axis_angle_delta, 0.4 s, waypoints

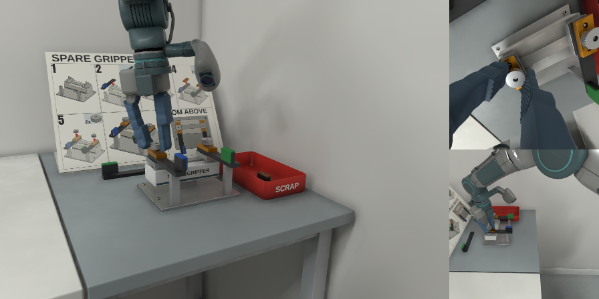R 651 -351 102, -7 -10 -99, -57 -81 12, 24. Base. Camera -23 -195 280, 89 -38 -26, -39 -92 3

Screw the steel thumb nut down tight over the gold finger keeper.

position: -0.3 0.5 0.0; rotation: 0.02 -0.01 -1.00 27.7; gripper: 0.0
base: 0.0 0.0 0.0
